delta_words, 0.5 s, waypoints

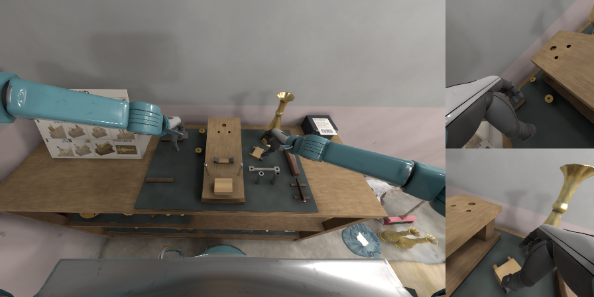R 174 500 403, -47 87 14, 7 -12 99, 47, tips 15 4 124, 15 89 126, 6 43 74. L -167 426 370, 0 100 0, -1 0 -100, 60, tips 15 -9 124, 24 -84 125, 6 -84 125. Base. Head 0 52. Camera 579, 0 79 61, 100 0 0

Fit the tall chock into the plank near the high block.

R right 4 down 16 near 2 tipnear 3 cw 26 tipleft 13 close 1t500501500i500500500m500500499 L right 0 close 1t500500500i499501500m500500500 B500500500 E499498
